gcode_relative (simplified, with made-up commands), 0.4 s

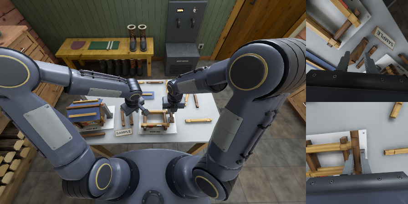R 377 -113 84, 0 -1 -100, -1 -100 1, 16. L 363 101 102, 7 12 -99, -65 76 4, 35. Base. Camera 43 -1 693, 55 -1 -83, -2 -100 0

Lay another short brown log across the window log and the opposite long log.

T1 G91 G1 X-16.3 Y29.0 Z-5.1 A0.1 B-0.1 C0.2 S0.0
T2 G91 G1 X14.9 Y47.1 Z-12.5 A-2.4 B3.7 C-15.6 S35.2
